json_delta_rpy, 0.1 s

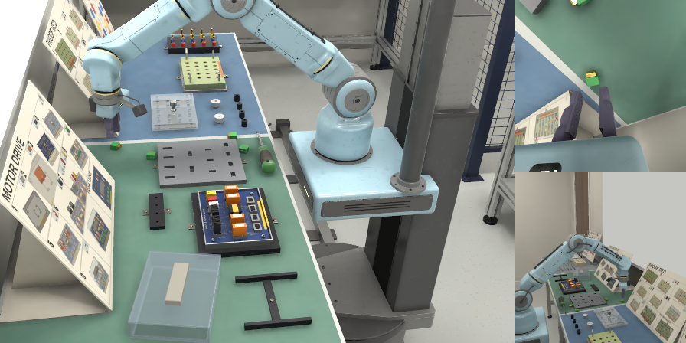R 660 20 52, 0 0 -100, 39 92 0, 26. Base. Camera 562 1447 852, -16 -83 -54, -99 16 4

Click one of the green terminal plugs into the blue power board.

{"arm": {"position": {"x": 0.0, "y": 0.0, "z": -2.0}}}
